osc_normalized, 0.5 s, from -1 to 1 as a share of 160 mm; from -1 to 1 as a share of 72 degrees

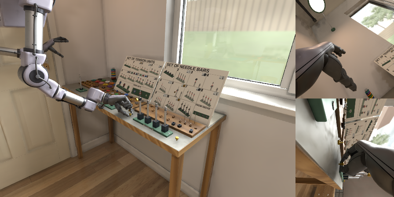R 329 -401 20, 2 -83 -55, 96 -15 25, 4, tips 16 33 125, 22 60 126, 5 44 71, -11 40 64, -27 38 57. L 289 257 330, 92 -15 -37, -34 20 -92, 96, tips 15 12 123, 26 -105 124, 5 -106 125, -16 -106 122, -40 -102 103. Base. Camera -230 -1058 434, 69 64 -35, 68 -73 1

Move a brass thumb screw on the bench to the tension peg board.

[0.000, 0.000, 0.000, 0.000, 0.000, 0.000, 0.84, -0.002, -0.033, 0.002, 0.001, 0.022, 0.003, 0.000, 0.000, 0.006, 0.000, 0.000, 0.000, 0.000, 0.000, 0.000, 0.000, 0.000, 0.000, 0.000, 0.000, 0.000, -1.00, 0.000, 0.000, 0.000, 0.000, 0.000, 0.000, 0.000, 0.000, 0.000, 0.000, 0.000, 0.000, 0.000, 0.000, 0.000, 0.000, 0.000, 0.000]
